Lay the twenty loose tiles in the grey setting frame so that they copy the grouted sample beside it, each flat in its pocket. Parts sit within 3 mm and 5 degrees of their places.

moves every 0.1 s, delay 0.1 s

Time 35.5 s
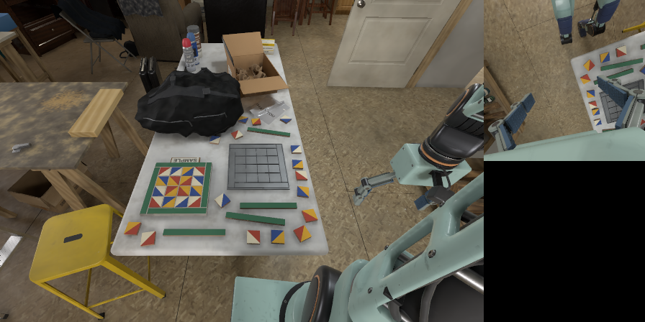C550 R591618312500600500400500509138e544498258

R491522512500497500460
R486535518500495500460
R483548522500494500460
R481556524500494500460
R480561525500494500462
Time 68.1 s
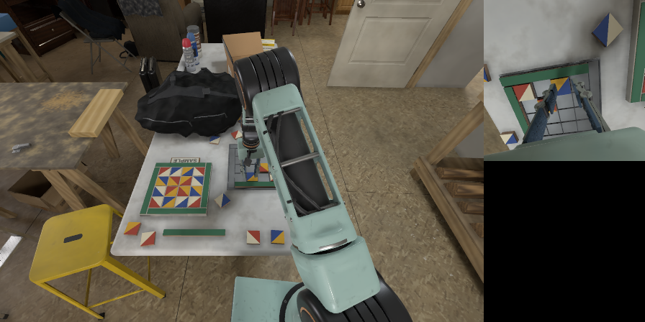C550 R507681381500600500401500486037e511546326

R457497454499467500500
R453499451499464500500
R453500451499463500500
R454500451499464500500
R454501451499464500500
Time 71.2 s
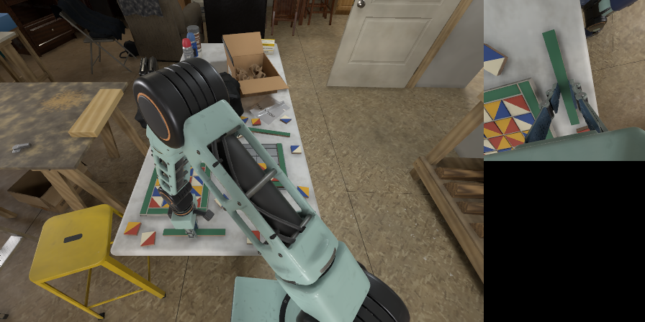C550 R457690323500600500500500400024e483539303

R508473520500512500500
R514478537500520500500
R522485552500529500500
R526493559499534500500
R527497563500536500500
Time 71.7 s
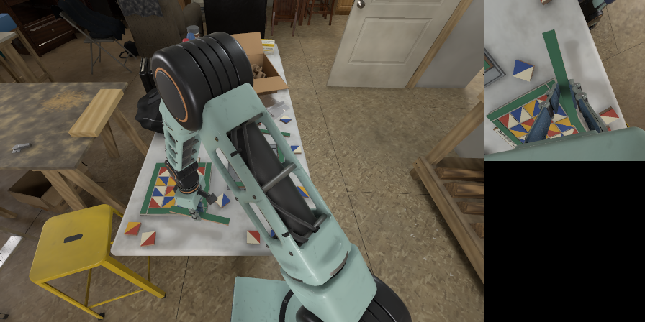C550 R461679335500600500477500403024e491533305

R527500564501536500500
R527500564501536500500
R527501564501536500500
R527502564501536500500
R527506563502536500500
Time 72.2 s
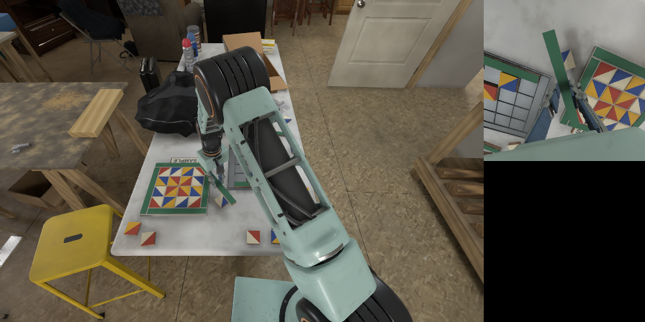C550 R477678372500600499417500445024e498544318

R525511559502534500500
R519514547502527500500
R513513533502518500500
R507508517501509500500
R502503505501503500500
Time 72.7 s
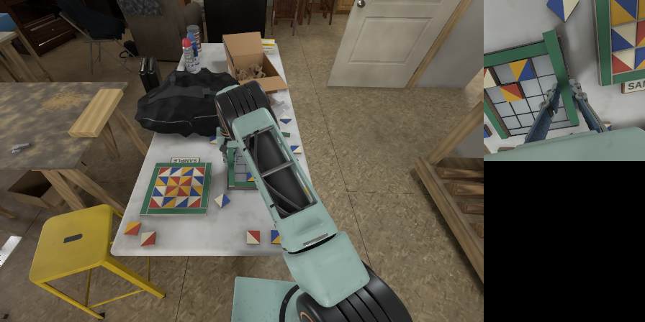C550 R488684400500600499400500496024e502564330

hold
R499499500
hold
hold
R500504499
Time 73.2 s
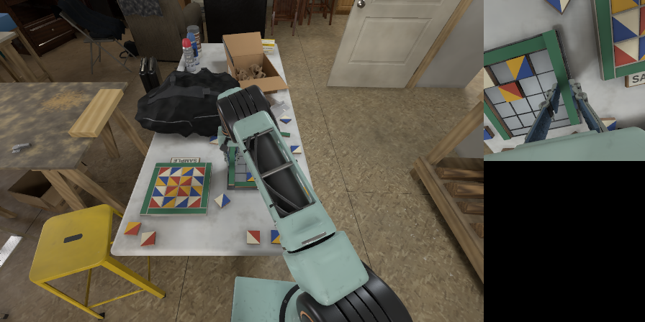C550 R489685402500600500400500499024e503565330

R499508499
R499509499
R499508500
R500506500
R500503500500500500510
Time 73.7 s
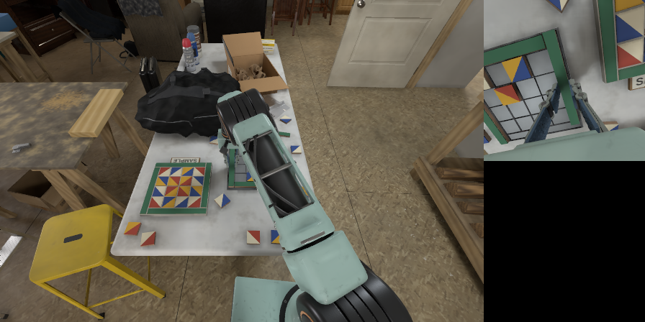C550 R488689401500600500400500499024e502568331

R500501500500500500505
hold
hold
hold
hold
R500492500
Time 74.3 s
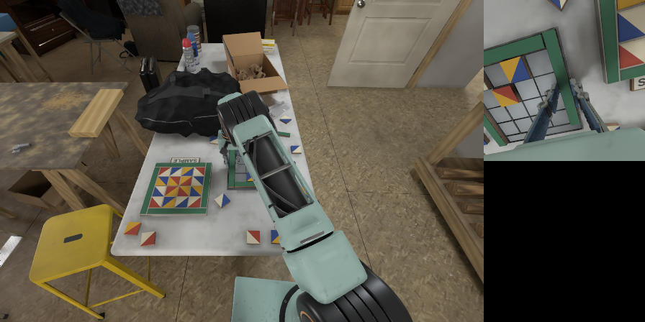C550 R488689401500600500400500499029e502569331

R499485499500500500532
R492478494
R483477486e486478486
R467481476
R455488466500501500500
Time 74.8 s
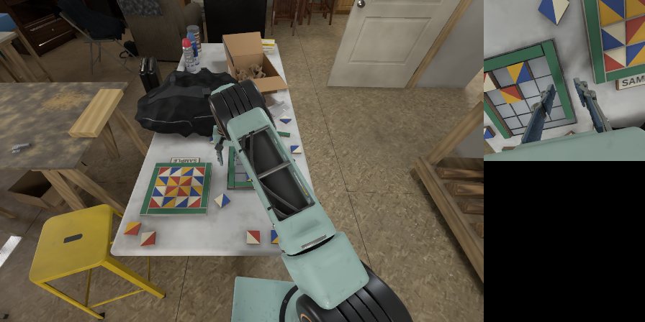C550 R483680397500600500400500499054e500561328

R447494460
R445498457
R444500457499501500500
R444500457
R444500457500501500500
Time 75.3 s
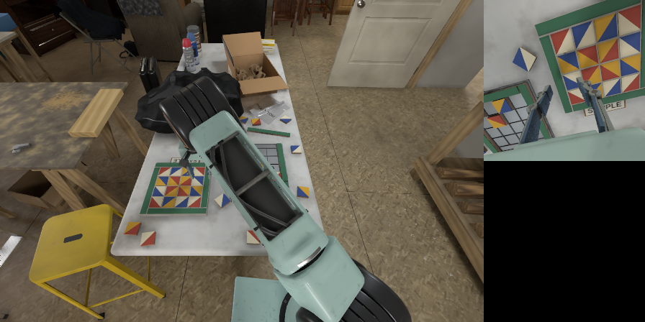C550 R454678375500600500400500501061e484553314

R445501457500501500500
R445500458500501500500
R444500457500501500500
R444501458500501500500
R444504457499501500500
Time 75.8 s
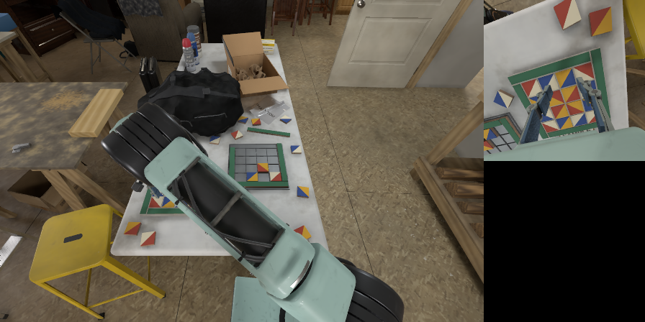C550 R424678351501600501400501503061e469554298

R446510459
R448516460500501501500
R459518468
R472517478
R486511490
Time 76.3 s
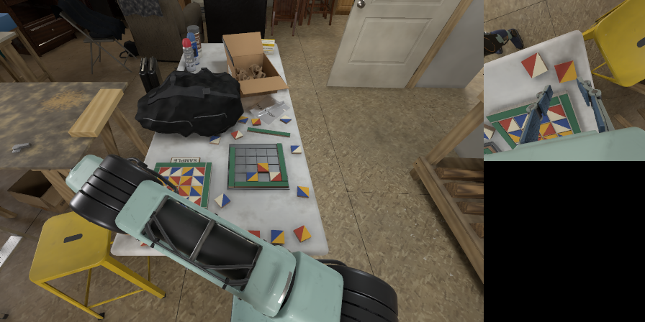C550 R399684330501600500400501504061e458566286

R494505497
hold
hold
hold
R501501497
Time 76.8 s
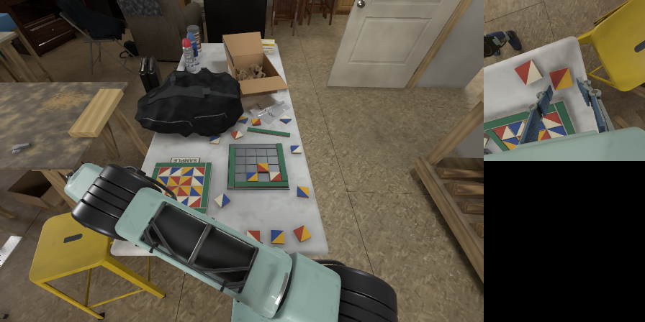C550 R396687329500600500400500504061e456570285

R502502494500501500500
R502503493
R502506494
R502509496
R501510498
